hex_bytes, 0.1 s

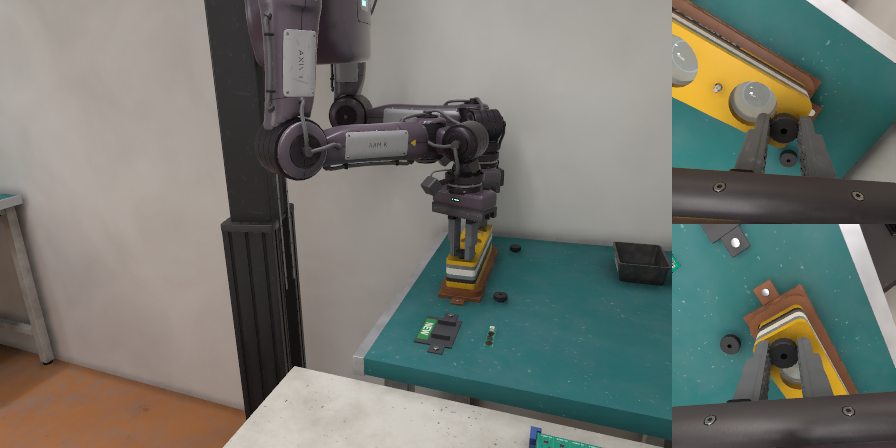R 222 357 893, 0 100 0, -66 0 76, 22. L 307 356 1082, 0 100 0, -3 0 100, 23. Base. Camera 446, -2 31 95, 100 5 0

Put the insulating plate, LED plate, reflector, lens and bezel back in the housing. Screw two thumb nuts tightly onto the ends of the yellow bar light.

8008008007FF800AD0DE78008008008007FFAC0DD8800800800
